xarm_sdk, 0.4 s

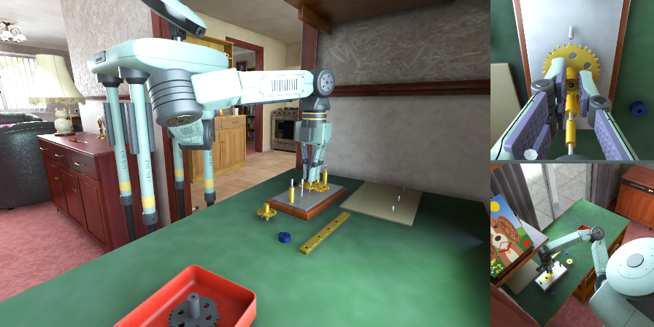R 614 113 880, 0 0 -100, -100 0 0, 11. Base. Camera 931 -485 1083, -67 70 -25, 72 69 -1
arm.set_servo_cartesian([614.2, 112.9, 880.3, 180.0, 0.0, -89.8])
arm.set_gripper_position(79)
base.move(0.0, 0.0, 0.0)

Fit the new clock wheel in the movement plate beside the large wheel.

arm.set_servo_cartesian([614.3, 113.1, 868.2, 180.0, 0.0, -89.7])
arm.set_gripper_position(50)
